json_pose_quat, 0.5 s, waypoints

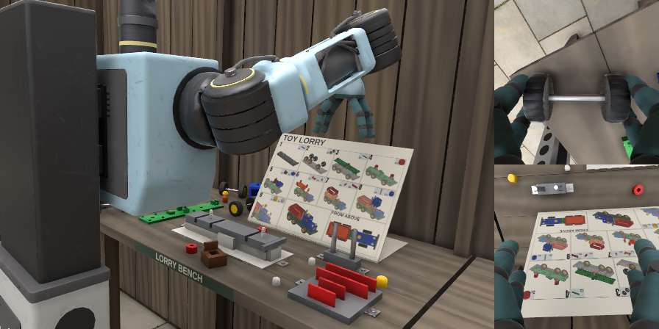R 561 -94 306, 0 0 -100, 0 100 0, 112, tips 19 -66 131, 19 66 131, -19 66 131, -19 -66 131. L 256 520 35, 0 0 -100, 91 -40 0, 92, tips 19 55 132, 19 -54 132, -19 -54 132, -19 55 131. Base. Camera -308 -618 389, 70 69 -18, 70 -71 4
{"right": {"position": [0.561, -0.094, 0.306], "rotation": [0.001, 0.000, -1.000, 0.001], "gripper": 0.112, "thumb": [0.019, -0.066, 0.131], "index": [0.019, 0.066, 0.131], "middle": [-0.019, 0.066, 0.131], "ring": [-0.019, -0.066, 0.131]}, "left": {"position": [0.256, 0.520, 0.035], "rotation": [0.001, -0.838, -0.546, 0.000], "gripper": 0.092, "thumb": [0.019, 0.055, 0.132], "index": [0.019, -0.054, 0.132], "middle": [-0.019, -0.054, 0.132], "ring": [-0.019, 0.055, 0.131]}, "base": [0.000, 0.000, 0.000]}

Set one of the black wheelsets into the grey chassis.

{"right": {"position": [0.562, -0.094, 0.306], "rotation": [0.001, 0.000, -1.000, 0.000]}, "left": {"position": [0.259, 0.512, 0.059], "rotation": [0.001, -0.835, -0.550, -0.001], "gripper": 0.075, "thumb": [0.019, 0.032, 0.133], "index": [0.019, -0.019, 0.131], "middle": [-0.019, -0.018, 0.131], "ring": [-0.019, 0.018, 0.131]}}
